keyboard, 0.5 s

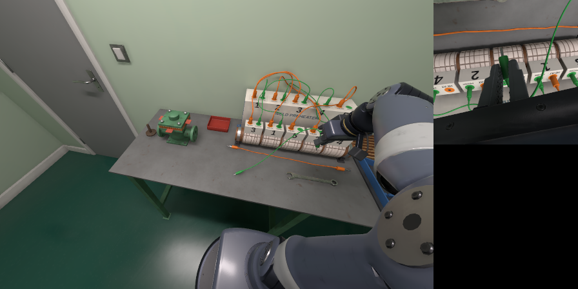R 365 372 346, -2 92 39, -100 -1 -2, 11. Base. Head 12 48. Camera 1453, 0 74 67, 100 0 0

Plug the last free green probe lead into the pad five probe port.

> d22 f6 w104 i19 e9 l1 x10
